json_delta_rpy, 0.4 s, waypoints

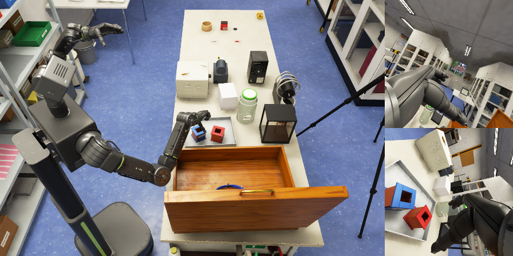R 656 -231 197, 41 -35 -84, 82 55 17, 81, tips 13 -10 103, 20 89 104, 5 90 105, -8 34 55, -18 33 49. L 402 111 675, 9 -98 -18, -93 -2 -37, 81, tips 13 10 103, 18 -89 104, 3 -89 105, -11 -90 102, -24 -88 86. Camera -119 -970 1368, 45 49 -75, 73 -68 -1

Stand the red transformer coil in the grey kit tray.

{"done": true}
